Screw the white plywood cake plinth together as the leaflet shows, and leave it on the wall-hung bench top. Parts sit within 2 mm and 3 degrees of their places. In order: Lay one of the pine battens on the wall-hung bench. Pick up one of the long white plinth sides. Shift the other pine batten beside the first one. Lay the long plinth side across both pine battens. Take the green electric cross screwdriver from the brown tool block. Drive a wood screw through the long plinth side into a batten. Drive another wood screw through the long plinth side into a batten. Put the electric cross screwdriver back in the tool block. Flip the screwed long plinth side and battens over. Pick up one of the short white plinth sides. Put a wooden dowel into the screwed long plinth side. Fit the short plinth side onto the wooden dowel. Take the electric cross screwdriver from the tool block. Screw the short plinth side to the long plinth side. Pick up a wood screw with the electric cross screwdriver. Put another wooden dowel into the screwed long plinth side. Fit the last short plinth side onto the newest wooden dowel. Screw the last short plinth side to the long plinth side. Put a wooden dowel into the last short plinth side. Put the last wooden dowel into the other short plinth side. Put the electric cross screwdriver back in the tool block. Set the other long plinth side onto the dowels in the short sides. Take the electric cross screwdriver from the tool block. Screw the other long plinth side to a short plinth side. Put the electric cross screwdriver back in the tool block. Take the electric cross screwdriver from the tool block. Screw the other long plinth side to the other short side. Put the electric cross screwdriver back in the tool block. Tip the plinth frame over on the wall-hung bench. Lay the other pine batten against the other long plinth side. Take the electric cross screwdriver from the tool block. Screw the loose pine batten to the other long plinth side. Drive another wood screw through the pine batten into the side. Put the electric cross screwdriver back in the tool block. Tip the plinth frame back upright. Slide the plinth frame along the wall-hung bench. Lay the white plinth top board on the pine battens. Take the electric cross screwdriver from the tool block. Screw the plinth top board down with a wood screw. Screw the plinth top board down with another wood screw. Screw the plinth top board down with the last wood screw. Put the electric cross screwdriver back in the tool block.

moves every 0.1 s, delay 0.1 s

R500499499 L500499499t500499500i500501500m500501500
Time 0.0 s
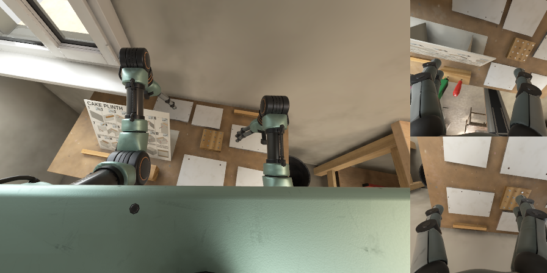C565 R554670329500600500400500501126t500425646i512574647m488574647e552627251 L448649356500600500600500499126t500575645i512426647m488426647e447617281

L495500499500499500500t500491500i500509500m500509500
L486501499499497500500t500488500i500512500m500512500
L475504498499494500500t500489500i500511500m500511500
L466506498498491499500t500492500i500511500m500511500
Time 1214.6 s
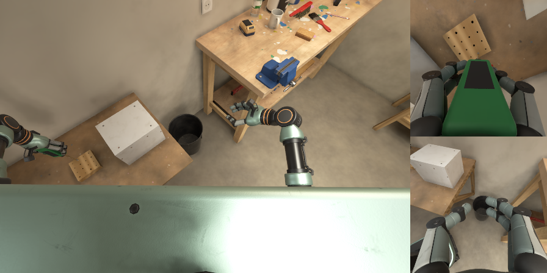C565 R528655351430556545550492586026t500478646i512521647m488522647e570627245 L332682317500600501401500483035t500526645i512474646m488474646e379596258

L502499499
L501500499500504500500
L501500499500512500500
L502500499500517500500
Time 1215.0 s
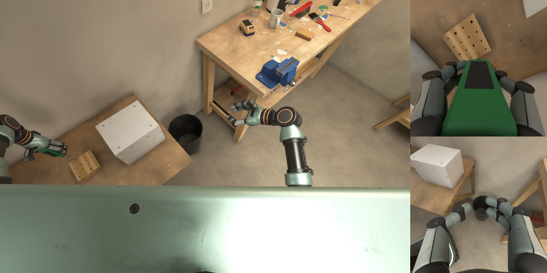C565 R528655351430556545550492586026t500478646i512521647m488522647e570627245 L332683317500600501401500488035t500526645i512474646m488474646e379596259

L501499498500519500500
L501500499500519500500
L500500499500519500500
L501499499500519500500
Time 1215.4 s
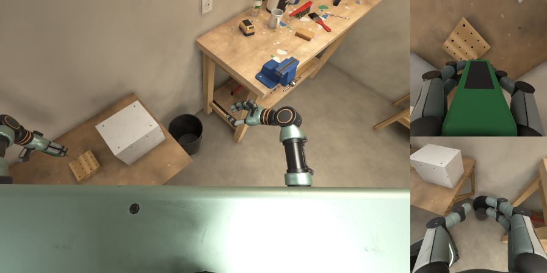C565 R528655351430556545550492586026t500478646i512521647m488522647e570627245 L332683317500600501402500519035t500526645i512474646m488474646e379596259

L501499499500519500500
L501498499501519500500
L501498499501519500500
L501498499500519501500
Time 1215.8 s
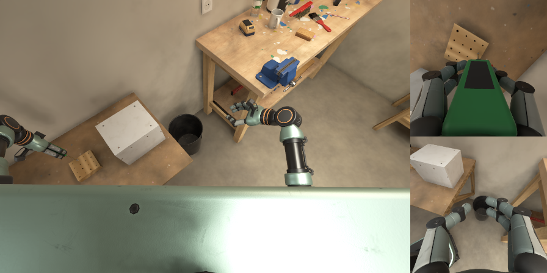C565 R528655351430556545550492586026t500478646i512521647m488522647e570627245 L332683317500600501411500546035t500526645i512474646m488474646e379596259

L501498499500519501500
L501498499500515500500
L501498499500507500500
L501498499500502500500
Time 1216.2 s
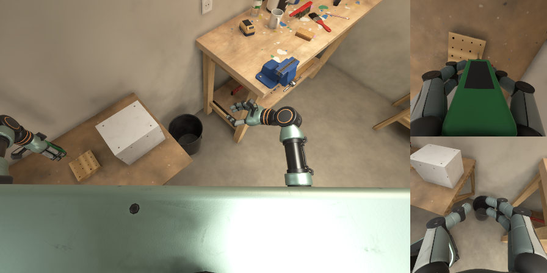C565 R528655351430556545550492586026t500478646i512521647m488522647e570627245 L332683317500600501422499563035t500526645i512474646m488474646e379596259

hold
hold
L501495499
L501492499
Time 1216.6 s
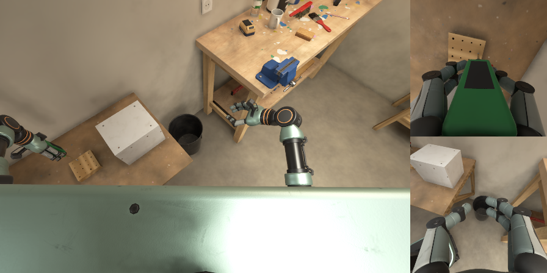C565 R528655351430556545550492586026t500478646i512521647m488522647e570627245 L332683317500600501423500564035t500526645i512474646m488474646e379596259

L501487499
L501483499
L501481498
L501481499
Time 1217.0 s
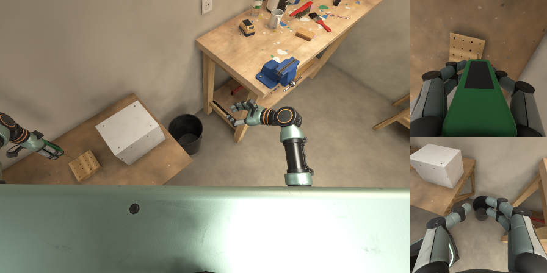C565 R529655351430556545550492586026t500478646i512521647m488522647e570627245 L332678317500600501423499563035t500526645i512474646m488474646e378594257

L501483499
L502486499
L501490499
L501492499
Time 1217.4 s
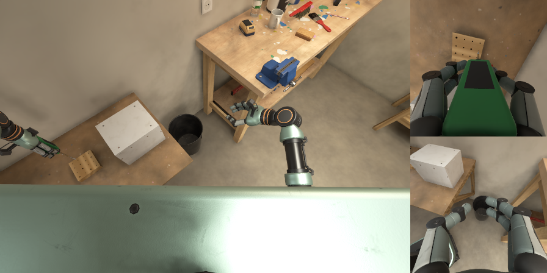C565 R529655351430556545550492586026t500478646i512521647m488522647e570627245 L332673317500600501423499563035t500526645i512474646m488474646e375592253

hold
hold
hold
L509496497499501499500
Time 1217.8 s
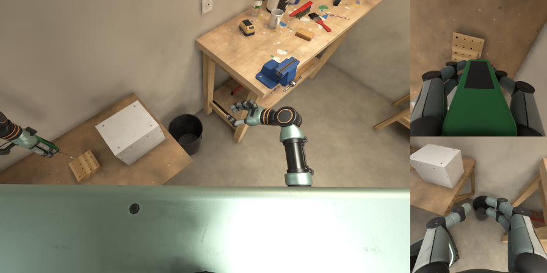C565 R529655351430556545550492586026t500478646i512521647m488522647e570627245 L332672317500600501423499563035t500526645i512474646m488474646e374591253

L519493496497500498500
L528485499496499498500
L532476504496497498500
L536467504494496500500
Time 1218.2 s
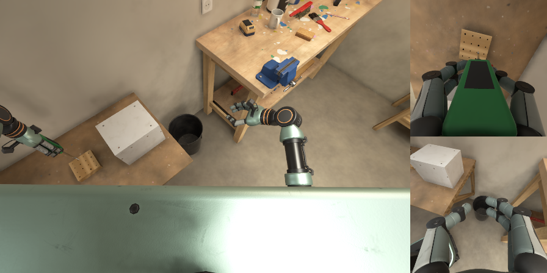C565 R529655351430556545550492586026t500478646i512521647m488522647e570627245 L340668317502600497422504563035t500526645i512474646m488474646e374590250

L539461501492497502500
L541460495491500504500
L543461491491502505500
L547467490493505505500
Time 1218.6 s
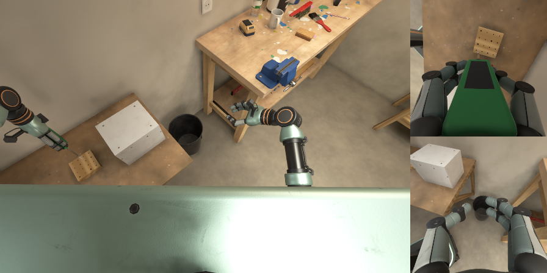C565 R528655351430556545550492586026t500478646i512521647m488522647e570627245 L359652316497599484421507560035t500526645i512474646m488474646e370585247

L550473493496507505500
L550481498501508502500
L550485503505508499500
L545488507506506496500
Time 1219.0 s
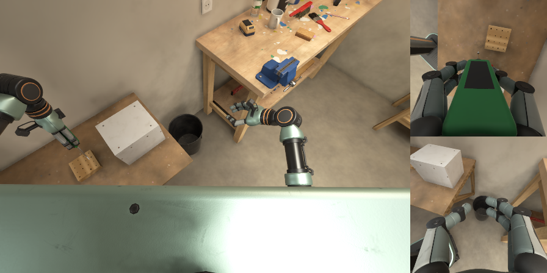C565 R528655351430556545550492586026t500478646i512521647m488522647e570627245 L379643316491598485428504569035t500526645i512474646m488474646e371587246

L539490509507505495500
L534491509507505495500
L528492508507504496500
L523492507506503496500
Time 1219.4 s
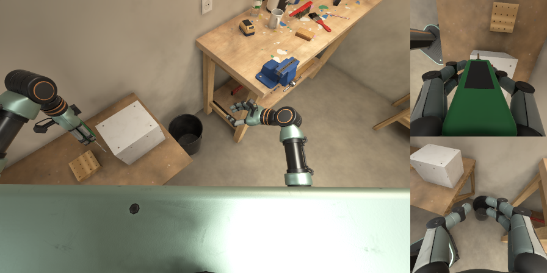C565 R528655351430556545550492586026t500478646i512521647m488522647e570627245 L392640319496600494432502574035t500526645i512474646m488474646e374591247

L518493505505502497500
L513495503503501497500
L508496502502501498500
hold
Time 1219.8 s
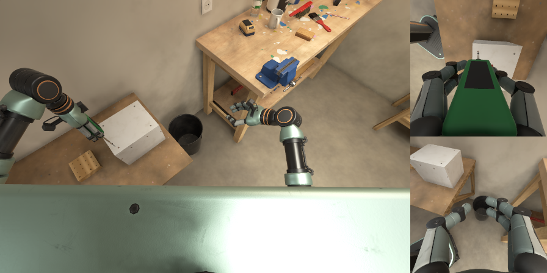C565 R528655351430556545550492586026t500478646i512521647m488522647e570627245 L399639322500600500434500575035t500526645i512474646m488474646e375594247

L502497499
hold
hold
hold
L501500498
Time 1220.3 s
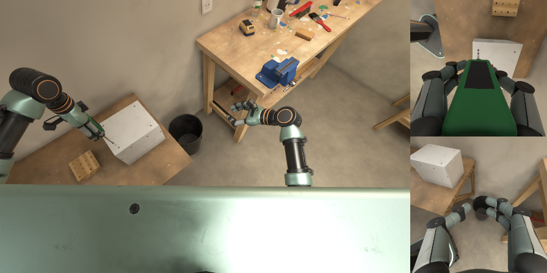C565 R528655351430556545550492586026t500478646i512521647m488522647e570627245 L399638323500600501435500576035t500526645i512474646m488474646e376594247

L501502498
L501503499
L501502499
L502501498
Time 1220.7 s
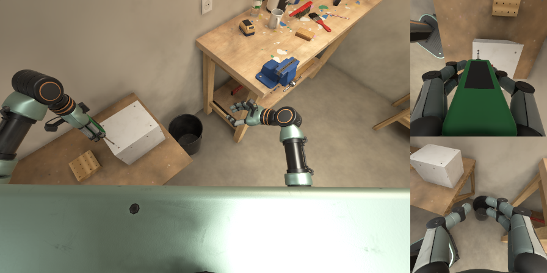C565 R528655351430556545550492586026t500478646i512521647m488522647e570627245 L399640323500600501435500576035t500526645i512474646m488474646e376595247

L502500498
hold
hold
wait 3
L500498499
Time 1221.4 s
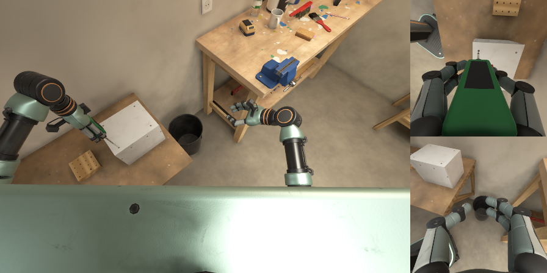C565 R528655351430556545550492586026t500478646i512521647m488522647e570627245 L400641322500600501435500576035t500526645i512474646m488474646e377596247

L500499499
L500501499
L501502499
L501503499
